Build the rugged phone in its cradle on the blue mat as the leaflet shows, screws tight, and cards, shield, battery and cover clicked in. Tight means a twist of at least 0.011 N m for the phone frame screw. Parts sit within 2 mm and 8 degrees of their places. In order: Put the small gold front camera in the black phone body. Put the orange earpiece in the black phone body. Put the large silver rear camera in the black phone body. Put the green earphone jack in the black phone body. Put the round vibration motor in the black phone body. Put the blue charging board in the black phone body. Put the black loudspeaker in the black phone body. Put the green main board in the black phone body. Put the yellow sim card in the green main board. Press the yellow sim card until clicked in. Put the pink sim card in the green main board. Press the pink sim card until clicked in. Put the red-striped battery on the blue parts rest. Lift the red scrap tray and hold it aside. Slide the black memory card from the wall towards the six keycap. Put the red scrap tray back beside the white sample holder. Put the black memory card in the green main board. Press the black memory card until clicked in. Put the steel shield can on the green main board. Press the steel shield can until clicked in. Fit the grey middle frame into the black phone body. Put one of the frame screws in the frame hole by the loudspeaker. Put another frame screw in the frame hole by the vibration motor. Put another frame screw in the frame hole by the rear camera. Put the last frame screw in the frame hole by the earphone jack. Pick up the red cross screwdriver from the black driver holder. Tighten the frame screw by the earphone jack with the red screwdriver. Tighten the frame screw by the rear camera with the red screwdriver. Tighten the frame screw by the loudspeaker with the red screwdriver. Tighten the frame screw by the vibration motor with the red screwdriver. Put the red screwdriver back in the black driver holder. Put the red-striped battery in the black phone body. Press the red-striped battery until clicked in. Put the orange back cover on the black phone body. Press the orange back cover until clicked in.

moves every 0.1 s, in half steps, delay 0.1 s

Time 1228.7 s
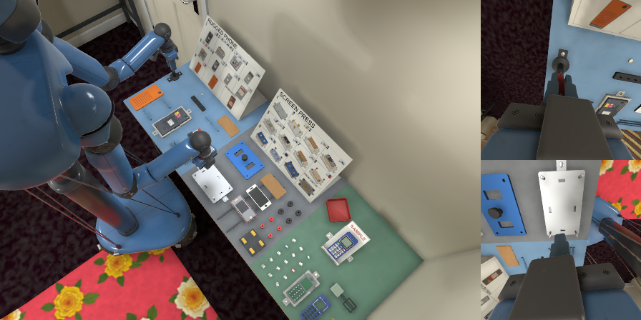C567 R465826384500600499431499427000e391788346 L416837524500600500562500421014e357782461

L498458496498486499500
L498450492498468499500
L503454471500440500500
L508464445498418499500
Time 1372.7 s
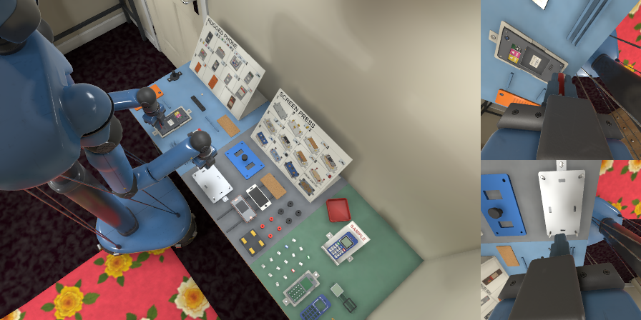C567 R466826384500600499431500427000e391788346 L409835438500600500449500414013e324788436

L496508495499528502500
L496508495499528502500
L496508495499530502500
L496508495499530502500
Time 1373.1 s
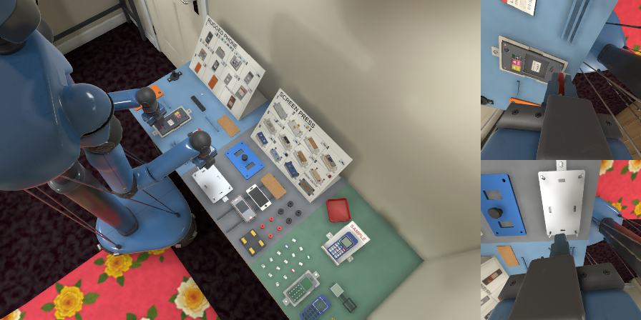C567 R465826384500600499431500427000e391788346 L409835438500600500432500426013e324788436

L496508495499528502500
L494508494500528500500
L494508494500528500500
L496506495499528502500
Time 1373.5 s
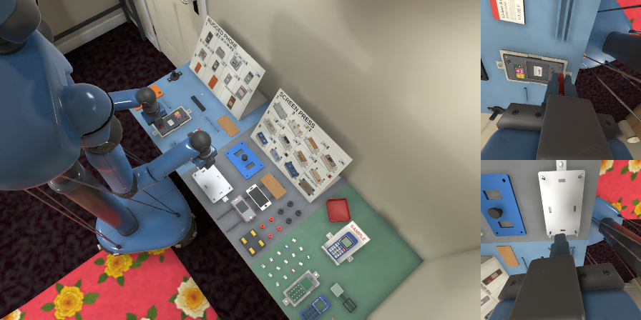C567 R466826384500600499431500427000e391788346 L409835438500600500418501442013e324788436

L496508495499528502500
L496508495499542502500
L495508497499564502500
L495508497499580502500
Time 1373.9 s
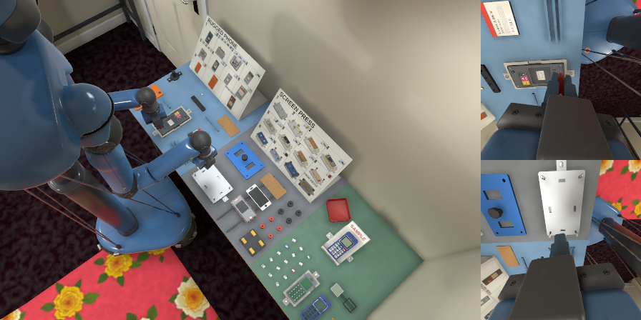C567 R465826384500600499431500427000e391788346 L409835438500600500407500464013e324788436

L493508496500584500500
L493508496500584500500
L494508494501584503500
L494508494501584503500
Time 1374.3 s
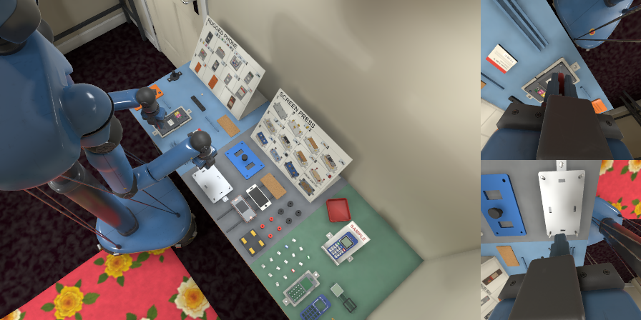C567 R466826384500600499431500427000e391788346 L408835438501600500403501525013e324788436

L493508496499580502500
L493508496499550502500
L493508496499518502500
hold
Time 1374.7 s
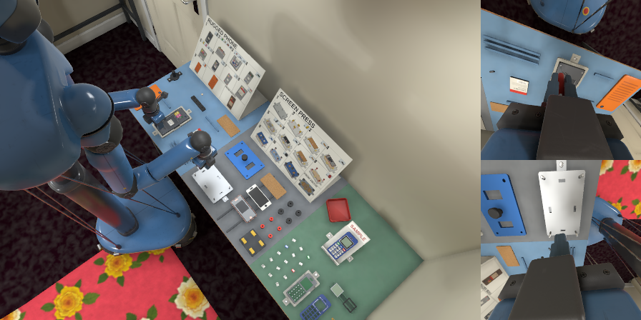C567 R466826384500600499431500427000e391788346 L408835438501600500428500570013e324788436

hold
L497498498500500500500
L499498494501492503500
L500500493501452503500
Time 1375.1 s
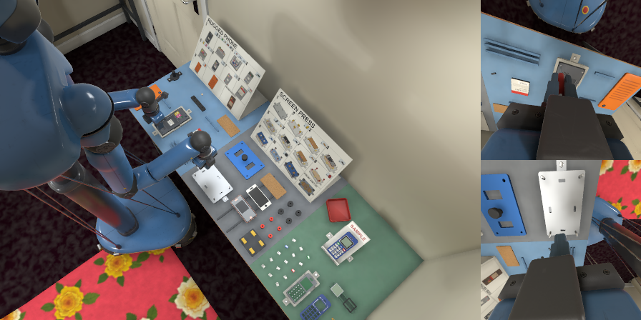C567 R466826384500600499431499427000e391788346 L408835438501600500430501571013e323788436

L497502493500410500500
L498502496500392500500
L498502496500388500500
L498502496500388500500
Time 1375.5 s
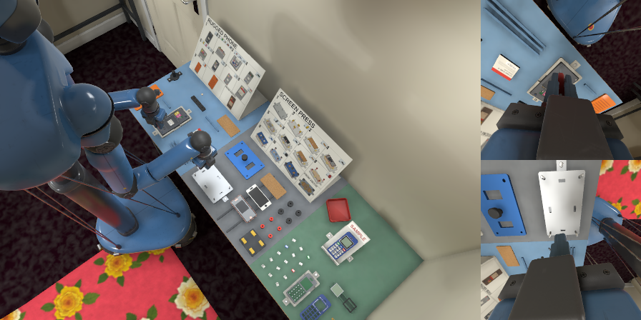C567 R466826384500600499431500427000e391788346 L408835438500600500402500521013e324788436

L498502496500388500500
L499502497500386500500
L501502496502386501500
L499502494502388501500
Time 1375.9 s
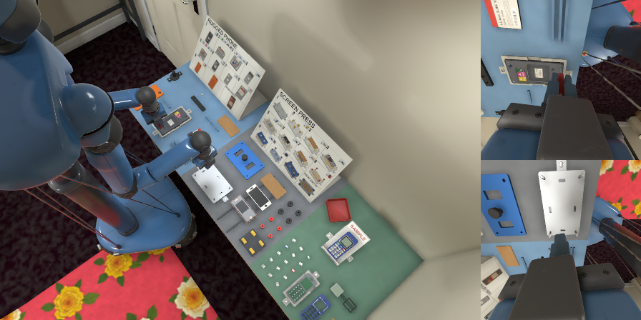C567 R466826384500600499431500427000e391788346 L409835438500600499421500439013e324788436

L497502498500388500500
L498504499500386500500
L497504498500386500500
L498502496500388500500
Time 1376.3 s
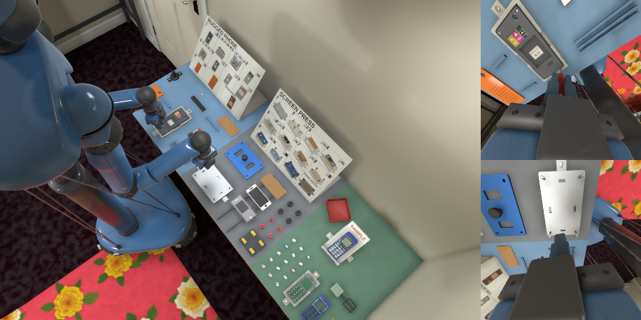C567 R466826384500600499431500427000e391788346 L409835438500600500495500400013e325788436

L498502496500388500500
L497502498500386500500
L497502498500388500500
L497502498500388500500
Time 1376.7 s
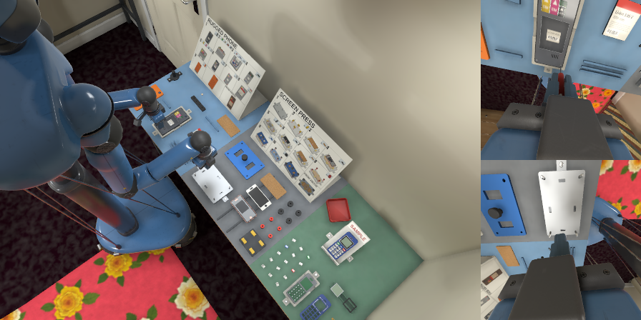C567 R466826384500600499431500427000e391788346 L409835438500600499573499432013e324788436

L498502496502388501500
L496502495502388501500
L496502495500386500500
L496504495501386498500
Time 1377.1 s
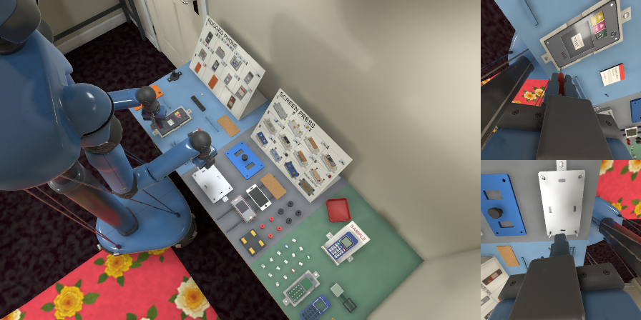C567 R466826384500600499431500427000e391788346 L409835438500600500599500510013e324788436

L496504495501396498500
L496504495500436500500
L496506495500478500500
L497508498
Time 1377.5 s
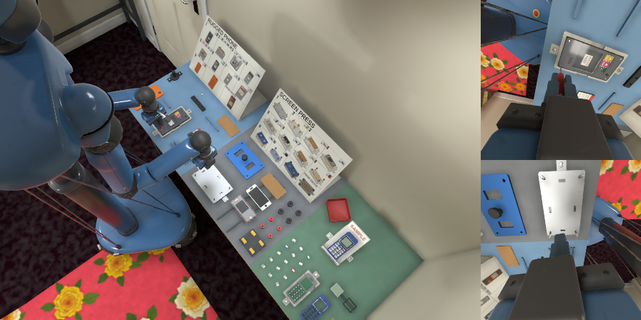C567 R466826384500600499431500427000e391788346 L408835438500600500569500573013e324788436

L495508497
hold
hold
hold
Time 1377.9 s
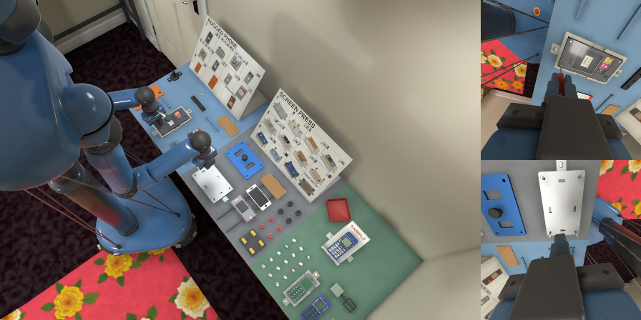C567 R465826384500600499431500427000e391788346 L408835438501600500567499574013e323788436

L498508496501520503500
L496508495502552501500
L497508498500576500500
L497508498500584500500
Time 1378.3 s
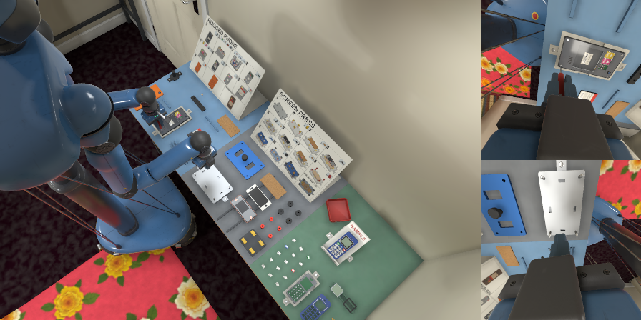C567 R465826384500600499431500427000e391788346 L408835438501600500579499561013e324788436

L498508496502584501500
L498508496502584501500
L499508497499586502500
L498508496500584500500
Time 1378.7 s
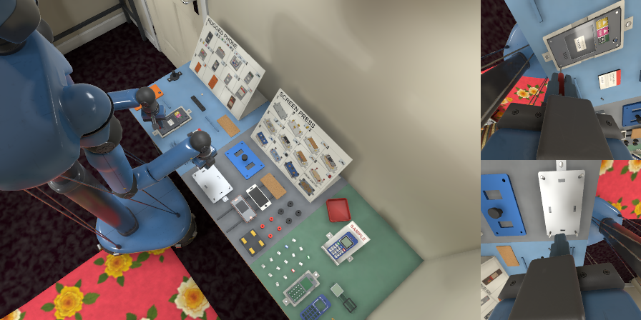C567 R465826384500600499431500427000e391788346 L408835438501600500600499502013e324788436

L498508496500584500500
L498508496500586500500
L496506495500586500500
L496508495500584500500
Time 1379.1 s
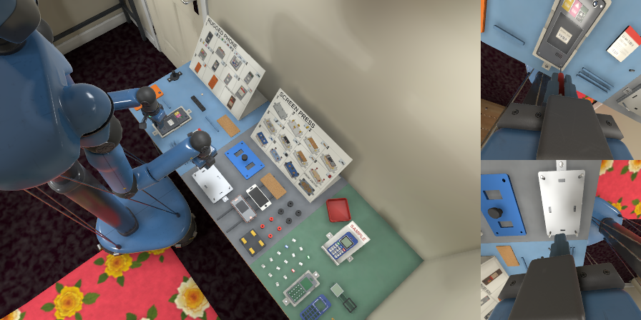C567 R465826384500600499431500427000e391788346 L408835438500600500582500442013e324788436

L497508493500584500500
L497508493500584500500
L497508493499586502500
L497508493499586502500
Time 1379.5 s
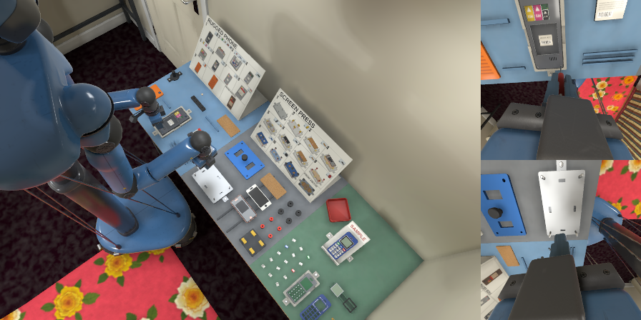C567 R465826384500600499431500427000e391788346 L408835438501600500532500405013e324788436

L497506493499584502500
L498508492499584502500
L497508493500586500500
L496508495498586499500
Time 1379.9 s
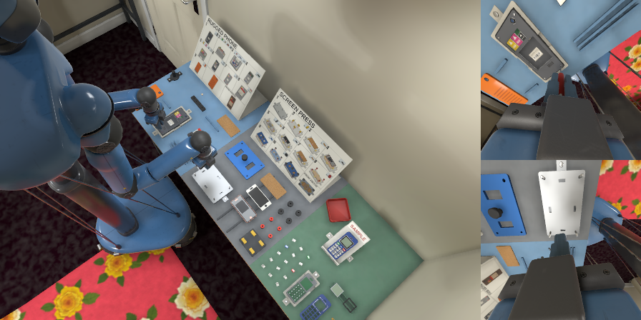C567 R466826384500600499431500427000e391788346 L409835438500600500470500405013e325788436

L496506495497584501500
L496506495499584502500
L494508494500584500500
L494508494500586500500
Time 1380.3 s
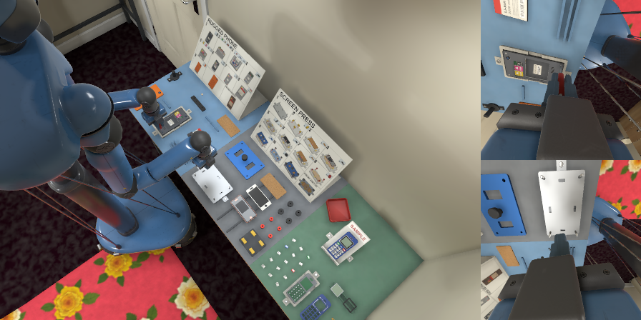C567 R465826384500600499431500427000e391788346 L409835438500600500419500442013e324788436

L494508494499586502500
L494508494499584502500
L494508494499584502500
L494508494499584502500
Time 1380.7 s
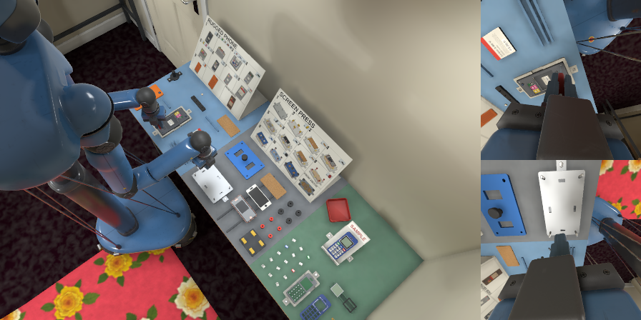C567 R465826384500600499431500427000e391788346 L408835438501600501400501501013e324788436

L493508496499586502500
L493508496499586502500
L493508496499566502500
L493508496499532502500
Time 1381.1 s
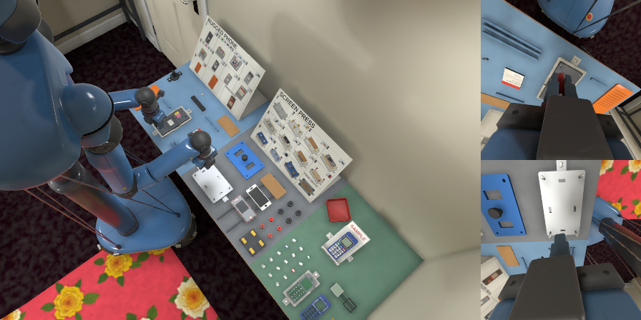C567 R466826384500600499431500427000e391788346 L408835438501600501421500561013e323788436

hold
hold
L498500499
L496500495501492503500
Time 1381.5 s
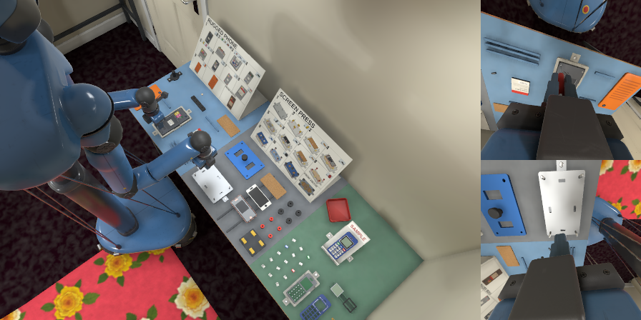C567 R466826384500600499431500427000e391788346 L408835438501600500430501571013e323788436

L498502492502452501500
L497502493500410500500
L498502496500392500500
L498502496500388500500
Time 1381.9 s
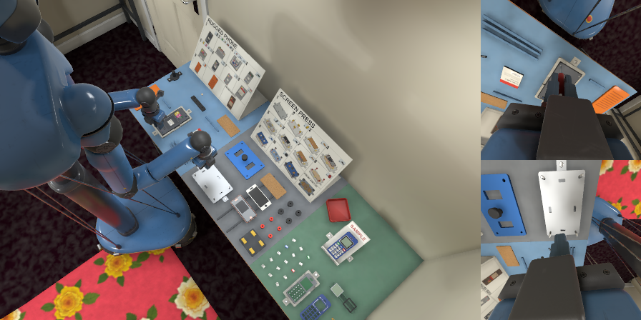C567 R466826384500600499431499427000e391788346 L408835438500600500409500541013e324788436

L498502496500388500500
L499502497500388500500
L499502497500388500500
L498502496500388500500
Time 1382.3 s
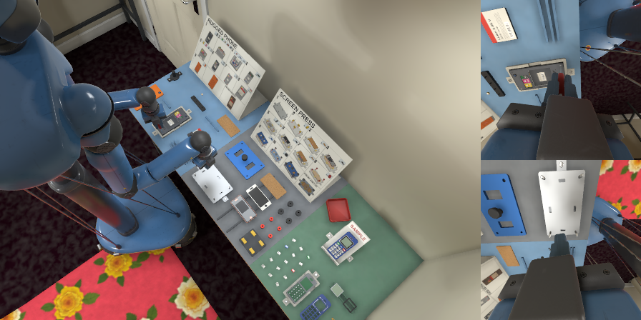C567 R466826384500600499431500427000e391788346 L408835438500600500409500458013e324788436

L498502496500388500500
L498504496500388500500
L498504496500388500500
L498502496500388500500
